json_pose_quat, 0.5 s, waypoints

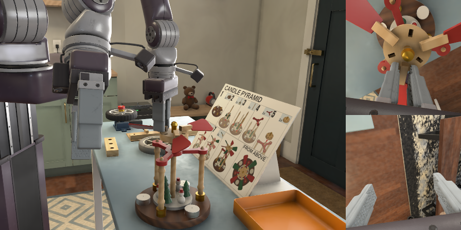R 323 -439 304, 15 -47 -87, 49 -73 48, 94. L 350 -66 228, 0 0 -100, -21 -98 0, 18. Base. Camera 512 -824 459, -17 95 -26, 98 18 2
{"right": {"position": [0.323, -0.439, 0.304], "rotation": [0.255, 0.930, 0.263, 0.009], "gripper": 0.094}, "left": {"position": [0.350, -0.066, 0.228], "rotation": [0.002, -0.994, 0.108, 0.001], "gripper": 0.018}, "base": [0.000, 0.000, 0.000]}

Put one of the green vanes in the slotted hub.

{"right": {"position": [0.323, -0.440, 0.304]}, "left": {"position": [0.345, -0.048, 0.260], "rotation": [-0.005, -1.000, 0.030, -0.005]}, "base": [0.000, 0.000, -0.001]}
